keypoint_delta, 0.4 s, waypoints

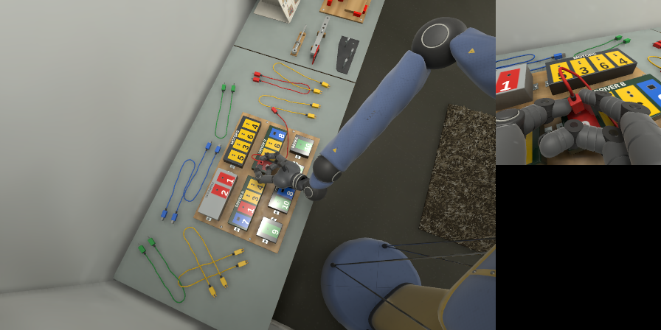R 1 1094 374, -65 53 54, 68 9 73, 0, tips 0 -21 165, 15 9 174, -15 -25 119. Base. Camera 2005, -5 95 32, 100 5 0

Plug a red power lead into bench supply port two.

R499501500501499500501499500t500503499i500494497m500500500 B500500500
